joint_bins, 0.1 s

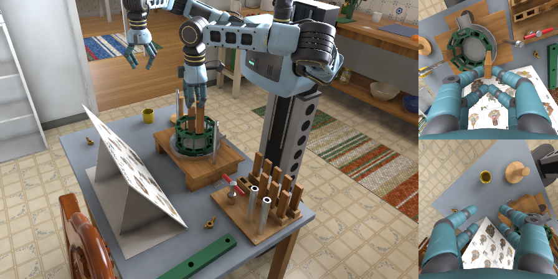R joints 119 48 -104 89 -71 98 76, 503 -248 291, 0 0 -100, -81 59 0, 36, tips 19 -26 131, 19 26 131, -19 26 131, -19 -26 131. L joints 124 26 -111 90 -59 86 129, 477 89 277, -1 -1 -100, 30 95 -2, 6, tips 19 11 130, 19 -11 130, -19 -5 129, -19 6 129. Torso joints 629. Base. Camera 908 786 734, -47 -66 -59, -83 56 4

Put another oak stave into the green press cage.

128 128 128 128 128 128 128 83 128 128 128 128 128 128 128 128 128 128 128 128 127 129 128 129 128 127 128 0 128 128 128 128 128 128 128 128 128 128 128 128 128 128 128 128
